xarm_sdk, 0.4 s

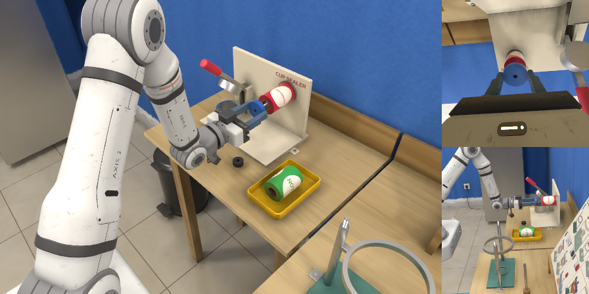R 637 199 151, 100 0 0, 0 100 -1, 53. Base. Camera 101 -325 697, 46 59 -67, 75 -66 -6
arm.set_servo_cartesian([636.5, 199.4, 151.3, -75.8, 89.6, -75.8])
arm.set_gripper_position(407)
base.move(0.0, 0.0, 0.0)

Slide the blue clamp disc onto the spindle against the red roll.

arm.set_servo_cartesian([648.1, 199.8, 150.9, -78.1, 89.7, -77.9])
arm.set_gripper_position(333)
base.move(-0.1, 0.0, 0.0)
